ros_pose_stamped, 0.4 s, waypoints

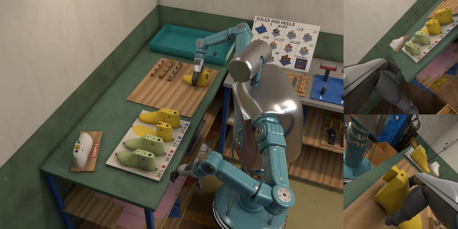R 265 -560 841, 0 0 -100, 49 87 0, 83, tips 15 -2 125, 21 96 125, 4 96 125. L 449 350 997, 0 0 -100, -87 50 0, 96, tips 15 12 123, 21 -106 124, 4 -106 125. Base. Camera 570 1283 2246, -5 -74 -67, -100 10 -3
right_pose: {position: {x: 0.2646, y: -0.5600, z: 0.8408}, orientation: {x: -0.253, y: -0.968, z: -0.001, w: 0.000}}
right_gripper: {position: 0.0834}
right_thumb: {thumb_x: 0.0150, thumb_y: -0.0024, thumb_z: 0.1245}
right_index: {index_x: 0.0209, index_y: 0.0959, index_z: 0.1254}
right_middle: {middle_x: 0.0043, middle_y: 0.0960, middle_z: 0.1255}
left_pose: {position: {x: 0.4494, y: 0.3496, z: 0.9966}, orientation: {x: 0.500, y: -0.866, z: 0.001, w: 0.001}}
left_gripper: {position: 0.0960}
left_thumb: {thumb_x: 0.0152, thumb_y: 0.0120, thumb_z: 0.1231}
left_index: {index_x: 0.0212, index_y: -0.1057, index_z: 0.1242}
left_middle: {middle_x: 0.0041, middle_y: -0.1062, middle_z: 0.1253}
base: {forward: 0.0000, left: 0.0000, turn_left: 0.000}

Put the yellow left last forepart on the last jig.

right_pose: {position: {x: 0.2644, y: -0.5602, z: 0.8410}, orientation: {x: -0.257, y: -0.966, z: 0.002, w: 0.000}}
right_gripper: {position: 0.0603}
right_thumb: {thumb_x: 0.0151, thumb_y: 0.0102, thumb_z: 0.1246}
right_index: {index_x: 0.0209, index_y: 0.0818, index_z: 0.1254}
right_middle: {middle_x: 0.0043, middle_y: 0.0888, middle_z: 0.1255}
left_pose: {position: {x: 0.4493, y: 0.3500, z: 0.9963}, orientation: {x: 0.500, y: -0.866, z: 0.002, w: 0.000}}
left_thumb: {thumb_x: 0.0152, thumb_y: 0.0119, thumb_z: 0.1231}
left_index: {index_x: 0.0212, index_y: -0.1056, index_z: 0.1243}
left_middle: {middle_x: 0.0041, middle_y: -0.1061, middle_z: 0.1253}
base: {forward: 0.0002, left: -0.0002, turn_left: 0.000}
